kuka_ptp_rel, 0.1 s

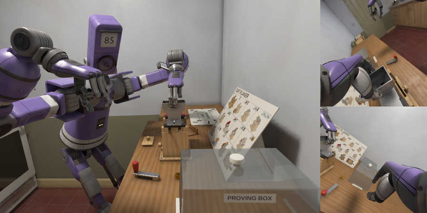R joints 113 75 -36 102 95 -86 4, 487 -340 319, 19 9 -98, 89 41 20, 17, tips 15 24 124, 15 69 125, 7 43 74, -10 40 66. L joints 136 43 -80 104 104 -69 5, 493 47 239, 0 -1 -100, -49 87 0, 52, tips 16 -10 125, 24 -77 126, 6 -77 126, -10 -44 55. Torso joints 370. Base. Camera 911 -657 437, -55 79 -25, 83 56 -6

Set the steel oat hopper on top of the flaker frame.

R: GRIP(16.7)
L: GRIP(57.8)
L: SET_thumb({thumb_x 0.0, thumb_y 2.1, thumb_z 0.0})
L: SET_index({index_x 0.0, index_y -2.5, index_z 0.0})
L: SET_middle({middle_x 0.0, middle_y -2.5, middle_z 0.0})
